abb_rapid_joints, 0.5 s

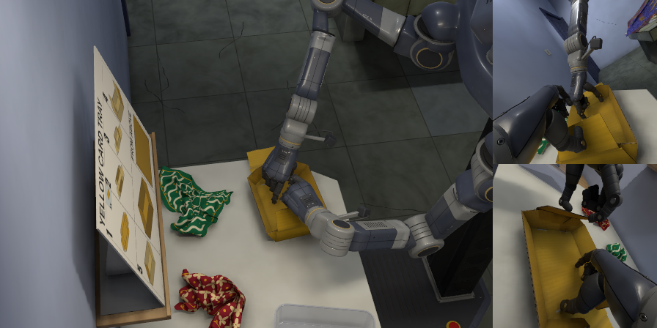R joints 31 97 -126 96 77 -18 24, 483 -59 15, 0 1 -100, 62 78 1, 50, tips 15 2 124, 15 91 125, 6 43 74, -10 40 66, -21 39 59. L joints -15 23 25 96 56 -98 -64, 469 41 96, 14 -47 -87, -25 84 -49, 28, tips 16 -17 107, 16 -77 108, 6 -44 74, -10 -40 66, -22 -39 60. Torso joints 530. Base. Camera 765 977 1484, -11 -61 -79, -99 16 1
T_ROB_R: MoveAbsJ [31.2,97.0,-125.9,95.6,76.8,-17.7,24.3], vmax, fine, tool0;
T_ROB_R: g_MoveTo 50.4;
T_ROB_R: Set_thumb [14.8,1.8,124.1];
T_ROB_R: Set_index [14.9,91.1,125.3];
T_ROB_R: Set_middle [6.3,43.3,74.3];
T_ROB_R: Set_ring [-9.6,40.0,65.7];
T_ROB_R: Set_little [-21.5,39.2,59.1];
T_ROB_L: MoveAbsJ [-15.0,23.4,25.1,95.6,56.4,-97.5,-64.0], vmax, fine, tool0;
T_ROB_L: g_MoveTo 28.5;
T_ROB_L: Set_thumb [16.3,-17.1,106.7];
T_ROB_L: Set_index [16.3,-77.4,107.9];
T_ROB_L: Set_middle [6.1,-43.8,74.4];
T_ROB_L: Set_ring [-9.8,-39.9,65.7];
T_ROB_L: Set_little [-21.7,-39.4,59.6];
Set_torso [530.3];
Set_base [0.0,0.0,0.0];

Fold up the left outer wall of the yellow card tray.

T_ROB_R: MoveAbsJ [31.8,93.5,-126.9,94.0,71.7,-16.4,26.4], vmax, fine, tool0;
T_ROB_R: g_MoveTo 35.8;
T_ROB_R: Set_thumb [19.8,24.8,124.1];
T_ROB_R: Set_index [15.5,85.8,126.4];
T_ROB_R: Set_middle [6.3,43.3,74.7];
T_ROB_R: Set_ring [-9.6,40.0,65.8];
T_ROB_R: Set_little [-21.5,39.2,59.5];
T_ROB_L: MoveAbsJ [-11.6,26.5,25.8,97.0,57.5,-103.1,-61.9], vmax, fine, tool0;
T_ROB_L: g_MoveTo 29.3;
T_ROB_L: Set_thumb [16.3,-16.2,106.7];
T_ROB_L: Set_index [16.3,-77.5,107.9];
T_ROB_L: Set_middle [6.1,-43.8,74.5];
T_ROB_L: Set_ring [-9.8,-40.5,66.3];
T_ROB_L: Set_little [-21.3,-39.7,59.7];
Set_torso [528.7];
Set_base [0.0,-0.1,0.0];
